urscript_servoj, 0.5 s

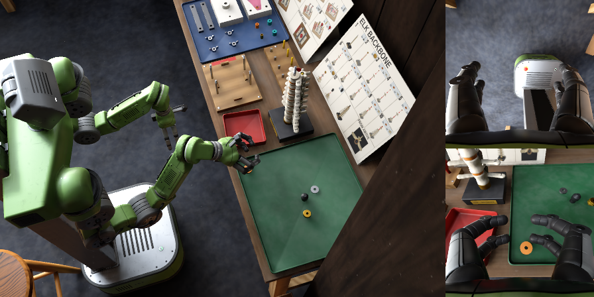R joints -15 -14 70 88 24 -111 135, 600 -112 905, 80 0 -60, 0 -100 0, 33, tips 18 -25 130, 18 24 131, -18 24 130, -18 -25 131. L joints -3 -63 96 83 112 157 -155, 342 184 715, 0 0 -100, 0 -100 0, 126, tips 18 74 147, 18 -74 147, -18 -74 147, -18 74 147. Torso joints 475. Base. Camera 401 -746 2196, 7 47 -88, 96 -28 -7
servoj([-0.2604, -0.2482, 1.2150, 1.5346, 0.4193, -1.9301, 2.3485]) # right
rq_move(188) # right
set_thumb([0.018, -0.025, 0.130]) # right
set_index([0.018, 0.024, 0.131]) # right
set_middle([-0.018, 0.024, 0.130]) # right
set_ring([-0.018, -0.025, 0.131]) # right
servoj([-0.0504, -1.1036, 1.6807, 1.4526, 1.9530, 2.7477, -2.7096]) # left
rq_move(0) # left
set_thumb([0.018, 0.074, 0.147]) # left
set_index([0.018, -0.074, 0.147]) # left
set_middle([-0.018, -0.074, 0.147]) # left
set_ring([-0.018, 0.074, 0.147]) # left
set_torso([0.475])
set_base([0.000, 0.000, 0.0000])

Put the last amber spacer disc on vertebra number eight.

servoj([-0.2391, -0.3442, 1.1799, 1.6212, 0.4001, -1.8701, 2.3181]) # right
set_index([0.018, 0.025, 0.131]) # right
set_ring([-0.018, -0.024, 0.131]) # right
servoj([-0.0513, -1.1016, 1.6798, 1.4516, 1.9525, 2.7469, -2.7085]) # left
set_base([0.000, 0.000, 0.0001])
